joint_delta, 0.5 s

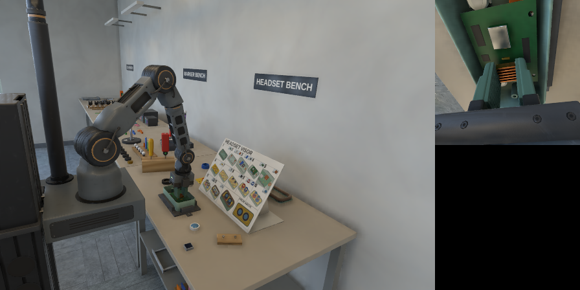R joints -14 41 124 15 18 -91, 392 98 57, -6 7 -100, 100 1 -6, 23. Torso joints 585. Base. Camera -25 -869 610, 51 81 -29, 86 -52 5

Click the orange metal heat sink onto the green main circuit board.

R474508512361450659477 B500500500
